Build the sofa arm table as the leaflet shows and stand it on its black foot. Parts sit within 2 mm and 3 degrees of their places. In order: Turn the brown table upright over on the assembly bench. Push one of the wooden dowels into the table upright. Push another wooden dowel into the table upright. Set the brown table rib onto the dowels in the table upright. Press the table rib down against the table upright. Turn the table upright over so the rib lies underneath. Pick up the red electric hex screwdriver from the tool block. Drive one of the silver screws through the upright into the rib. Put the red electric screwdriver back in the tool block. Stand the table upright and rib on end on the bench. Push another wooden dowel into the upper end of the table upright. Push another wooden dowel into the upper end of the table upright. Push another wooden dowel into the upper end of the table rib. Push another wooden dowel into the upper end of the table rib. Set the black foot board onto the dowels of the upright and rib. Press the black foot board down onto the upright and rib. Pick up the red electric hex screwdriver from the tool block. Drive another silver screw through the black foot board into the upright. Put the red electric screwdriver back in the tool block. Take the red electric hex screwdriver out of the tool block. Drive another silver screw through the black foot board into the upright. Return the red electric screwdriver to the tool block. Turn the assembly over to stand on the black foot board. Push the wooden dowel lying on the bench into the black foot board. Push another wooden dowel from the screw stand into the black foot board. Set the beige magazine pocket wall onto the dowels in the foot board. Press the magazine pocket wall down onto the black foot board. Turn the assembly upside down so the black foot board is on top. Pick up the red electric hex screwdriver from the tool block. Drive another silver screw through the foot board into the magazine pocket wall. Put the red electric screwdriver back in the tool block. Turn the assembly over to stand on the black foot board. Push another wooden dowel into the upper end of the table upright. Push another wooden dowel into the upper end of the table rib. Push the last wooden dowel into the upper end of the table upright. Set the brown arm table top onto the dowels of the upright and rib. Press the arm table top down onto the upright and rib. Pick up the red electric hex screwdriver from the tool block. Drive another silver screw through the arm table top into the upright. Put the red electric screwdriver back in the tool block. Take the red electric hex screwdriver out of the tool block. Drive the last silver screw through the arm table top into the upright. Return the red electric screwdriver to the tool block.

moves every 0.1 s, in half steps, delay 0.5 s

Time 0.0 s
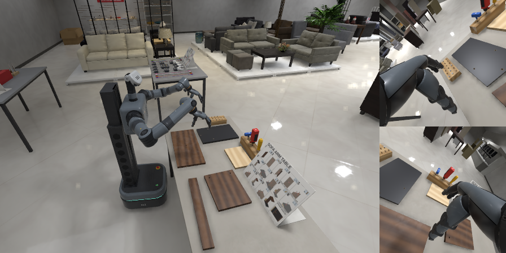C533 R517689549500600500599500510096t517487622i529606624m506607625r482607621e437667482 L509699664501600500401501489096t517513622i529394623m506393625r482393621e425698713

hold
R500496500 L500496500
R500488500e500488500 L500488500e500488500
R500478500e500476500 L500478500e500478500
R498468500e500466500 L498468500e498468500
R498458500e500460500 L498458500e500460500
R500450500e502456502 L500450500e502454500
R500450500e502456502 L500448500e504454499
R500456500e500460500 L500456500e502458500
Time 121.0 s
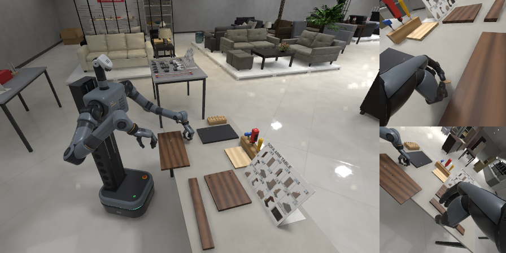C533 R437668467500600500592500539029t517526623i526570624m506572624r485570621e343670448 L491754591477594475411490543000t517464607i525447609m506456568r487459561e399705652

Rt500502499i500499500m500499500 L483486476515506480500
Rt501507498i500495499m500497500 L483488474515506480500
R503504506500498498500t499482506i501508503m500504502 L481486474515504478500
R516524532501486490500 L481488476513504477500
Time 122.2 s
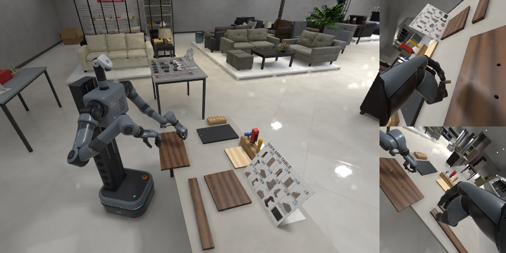C533 R444678480512599504582488557021t517528623i525565625m506566624r486566621e344678451 L482742579517598503415513552000t517464607i525447609m506456568r487459561e390709651

R538560571503466478500 L483496478515504478500
R538560571503468478500 L483496478515504480500
R540560571505468476500 L483494476515506480500
R538560571505468476500 L483496476515506478500
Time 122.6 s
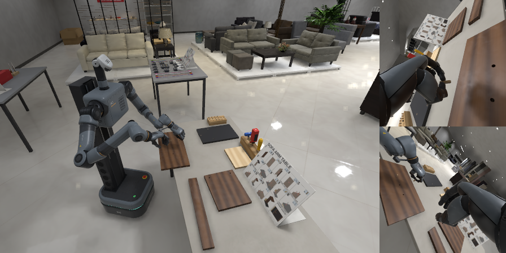C533 R454692498529595513559471576021t517528623i525565625m506566624r486566621e348690459 L478739573535593514421521557000t517464607i525447609m506456568r487459561e386712649

R538560571505466478500 L483498476515504478500
R538558571503466478500 L483498478513504479500
R540560571503468476500 L483498476513504479500
R538560571505468476500 L483500478515504478500
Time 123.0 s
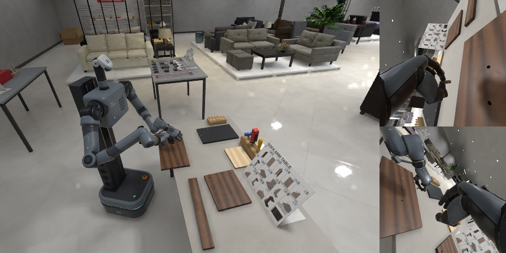C533 R463705515540588525532461586021t517528623i525565625m506566624r486566621e355697466 L475738568550583523427527563000t517464607i525447609m506456568r487459561e384713646

R538560571505468478500 L483500478515506478500
R540558571503468478500 L483500478515506480500
R538558569503468478500 L485500478515504480500
R534560565503470478500 L483500476513504477500
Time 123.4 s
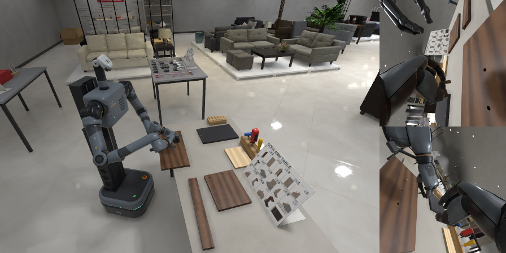C533 R472718531546580539502455589021t517528623i525565625m506566624r486566621e366701476 L472737563564571529434531568000t517464607i525447609m506456568r487459561e383714644

R530560554502476482500 L483502478513504477500
R516558532499486490500 L483504478515506480500
R505552511 L485508478515506480500
R498532500 L488516484510504485500
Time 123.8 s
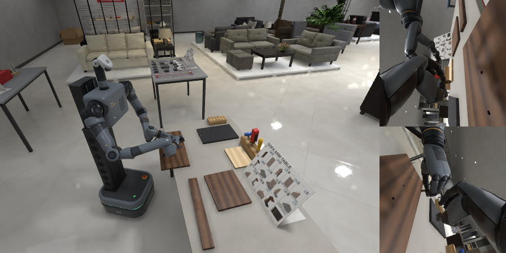C533 R479730545547572552476454586021t517528623i525565625m506566624r486566621e377702485 L469736558574558534441533573000t517464607i525447609m506456568r487459561e384714642

R500508498500500500500 L493526491505502491500
L497530496502500496500
R500500500 L500528500
L500516500
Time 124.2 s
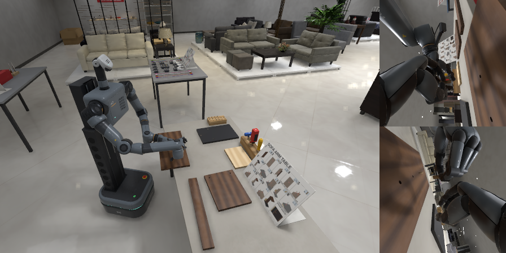C533 R485742555546566560458456580021t517528623i525565625m506566624r486566621e391697498 L466737554584541536449534579000t517464607i525447609m506456568r487459561e385715640

hold
hold
L500500500
L500502502
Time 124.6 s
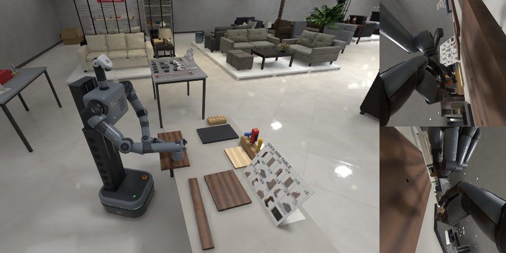C533 R485745555546566560458456580021t517528623i525565625m506566624r486566621e392696500 L464742552586534537452534581000t517464607i525447609m506456568r487459561e386715637

L500510500500500498500
L498518500498500496500
L498520498499500494500
L498522500499500494500
L498522500498500496500
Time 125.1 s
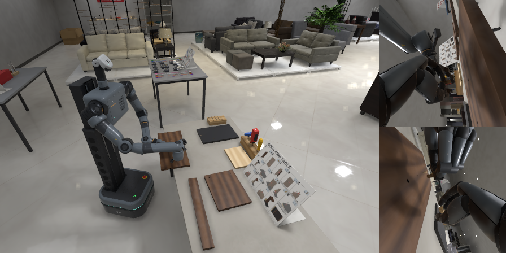C533 R484745555546566560458456580021t517528623i525565625m506566624r486566621e392696500 L464743552586535537452534581000t517464607i525447609m506456568r487459561e386715637

L498522500498500496500
L498522500498500496500
L498520500498502496500
hold
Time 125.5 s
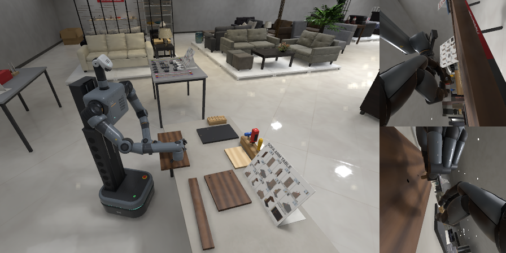C533 R484745555546566560458456580021t517528623i525565625m506566624r486566621e392696500 L464748551588531537453536581000t517464607i525447609m506456568r487459561e387715635

L500502500
hold
L500500500
hold
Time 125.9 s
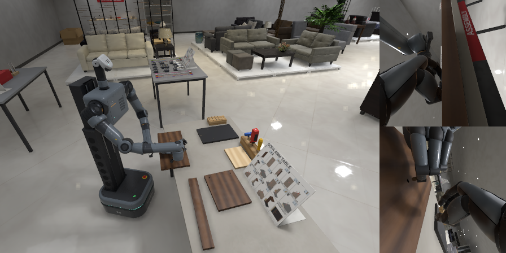C533 R484745555546566560458456580021t517528623i525565625m506566624r486566621e392696500 L464752551589529536455539580000t517464607i525447609m506456568r487459561e387715634

L500502500
L500504498
L500506498
L502506500
hold
L500500500
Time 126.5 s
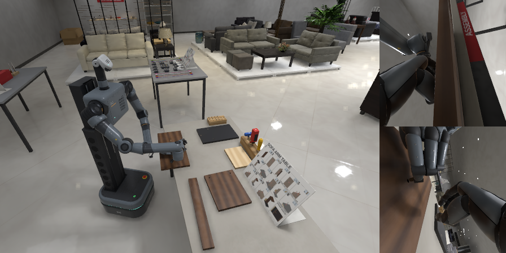C533 R484745555546566560458456580021t517528623i525565625m506566624r486566621e392696500 L464753551589529536455539580000t517464607i525447609m506456568r487459561e388715634

hold
hold
hold
L500502500
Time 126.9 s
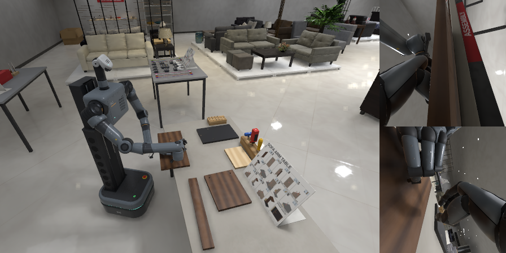C533 R484745555546566560458456580021t517528623i525565625m506566624r486566621e392696500 L464754551589529536455539580000t517464607i525447609m506456568r487459561e388715633

L500504500
hold
L498502500
L498504500
hold
L498504500
hold
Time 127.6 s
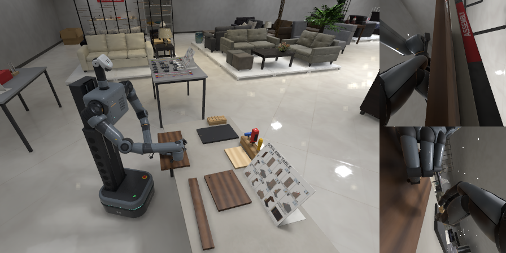C533 R484745555546566560458456580021t517528623i525565625m506566624r486566621e392696500 L464754551589529536455539580000t517464607i525447609m506456568r487459561e388715633

Lt503497499i500503498
Lt503496499i500504498m500500499r500499499
Li500505497
Lm500500498r500499498
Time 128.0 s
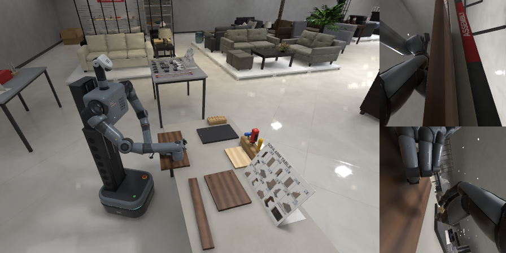C533 R484745555546566560458456580021t517528623i525565625m506566624r486566621e392696500 L464755551589529536455539580000t516464607i525446609m506456568r487459561e388715633

Lm500500498
L500502500r500500498
hold
L500504498
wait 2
L498502500
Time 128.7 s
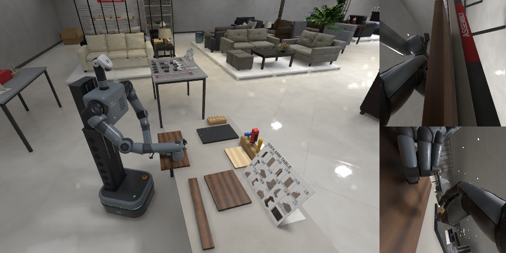C533 R484745555546566560458456580021t517528623i525565625m506566624r486566621e392696500 L464755551589529536455539580000t517464608i525446609m506456566r487458559e388715633

hold
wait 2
L496502498
hold
hold
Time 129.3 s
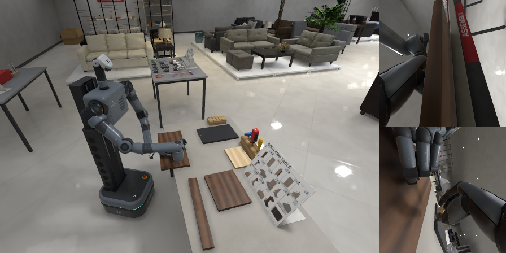C533 R484745555546566560458457580021t517528623i525565625m506566624r486566621e392696500 L464756551589529536455539580000t517464608i525446609m506456566r487458558e388715632

hold
L494502497
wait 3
L498500498
hold
L500500500
Lt502497498i500504498m500500499
Lt501499499i500501499m500500499
Lt500501500i500499500m500500501
Lt500502500i500498500m500500501
Li500497500
Lt500503500i500497500
L500500500t500506500i500493500m500500501r500500501
Lt501508500i501493500m500501505r500501505
Lt501508500m500500506r500502506
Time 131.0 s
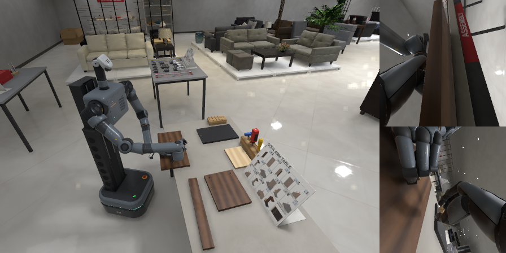C533 R484745555546566560458456580021t517528623i525565625m506566624r486566621e392696500 L464756551589529536455539580000t517465608i525446609m506456566r487458558e388715632

Lt501507500m500500506r500501506
Lt502505500m500500504r500500504
Lr500500503
hold
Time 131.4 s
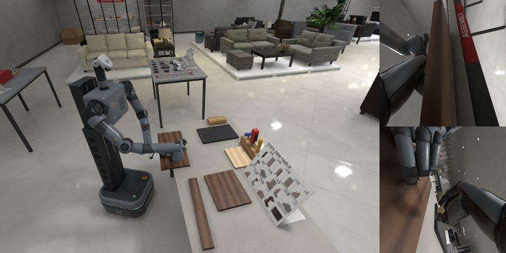C533 R484745555546566560458456580021t517528623i525565625m506566624r486566621e392696500 L464756551589529536455539580003t516468608i525441609m506456567r487458558e388715632

Lm500500501
hold
L500504502t503502501
hold
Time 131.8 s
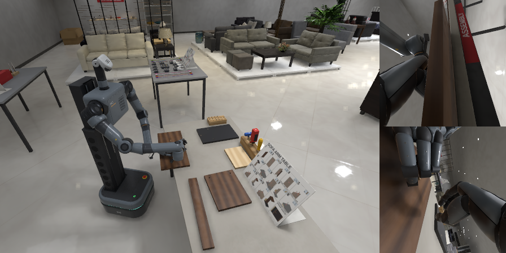C533 R484745555546566560458456580021t517528623i525565625m506566624r486566621e392696500 L464755551589529536455539580010t516473607i525437609m506457574r487460566e388715632

L498498502t503501501
L498494502
L498492500
L498488500
L496484500t500499500
L496482500t498497500
L496476500t498497500
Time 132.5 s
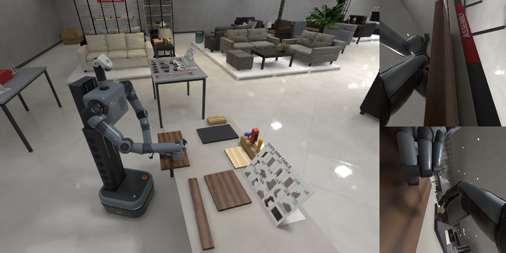C533 R484745555546566560458456580021t517528623i525565625m506566624r486566621e392697500 L464755551589529536455538581010t518473607i525437609m506457575r487460567e387715633

L494472499
L492470497
L494470497t500499500
L496482500
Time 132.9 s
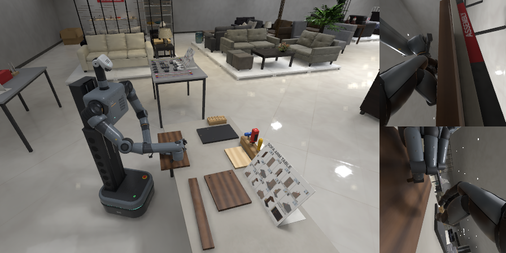C533 R484745555546566560458456580021t517528623i525565625m506566624r486566621e392697500 L463752551589529536455539580010t519473608i525437609m506457575r487460567e387715634

hold
hold
hold
R510470467500504502500t500494500i501506500m500505500r500505500
